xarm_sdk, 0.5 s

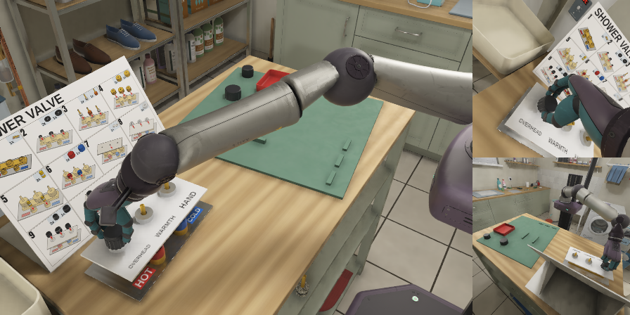R 608 554 961, 0 0 -100, 97 26 0, 35, tips 15 20 125, 25 69 126, 7 70 125, -10 42 56, -22 42 51. Base. Camera 117 830 1577, 45 -62 -64, -81 -59 0
arm.set_servo_cartesian([608.4, 553.9, 961.1, -179.9, -0.1, 105.0])
arm.set_gripper_position(309)
arm.move_thumb(15.1, 19.9, 124.5)
arm.move_index(24.8, 69.4, 125.8)
arm.move_middle(6.8, 70.4, 125.4)
arm.move_ring(-10.0, 42.4, 56.2)
arm.move_little(-21.9, 41.8, 50.9)
base.move(0.0, 0.0, 0.0)

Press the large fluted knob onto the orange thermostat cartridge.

arm.set_servo_cartesian([617.9, 495.1, 982.5, -179.9, 0.0, 104.0])
arm.set_gripper_position(577)
arm.move_thumb(15.2, 6.5, 124.5)
arm.move_index(23.8, 86.3, 125.7)
arm.move_middle(6.8, 86.4, 125.4)
arm.move_ring(-10.0, 40.2, 62.5)
arm.move_little(-21.9, 39.5, 55.1)
base.move(0.0, 0.1, 0.0)
